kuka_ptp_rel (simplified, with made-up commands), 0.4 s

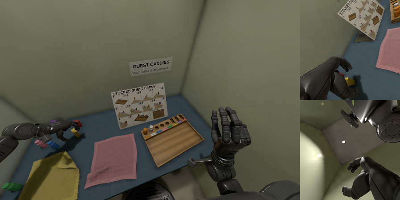R joints -37 12 9 139 13 57 -17, 241 -260 443, 83 -10 55, -52 24 82, 50, tips 15 14 124, 24 79 125, 6 80 125, -10 40 66, -22 39 59. L joints 14 67 -21 95 80 -51 -22, 444 412 126, 1 0 -100, -87 49 -1, 58, tips 15 -10 125, 24 -83 126, 6 -84 125, -10 -40 66, -22 -39 60. Torso joints 391. Base. Head -9 43. Camera 71 -11 689, 73 -11 -68, -15 -99 0

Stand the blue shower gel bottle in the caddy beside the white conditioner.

R: PTP_REL {A1 0.03, A2 0.02, A3 0.06, A4 -0.05, A5 0.06, A6 0.00, A7 0.04}
L: PTP_REL {A1 1.28, A2 0.42, A3 3.79, A4 -15.62, A5 11.18, A6 -4.63, A7 -18.44}
L: GRIP(58.4)
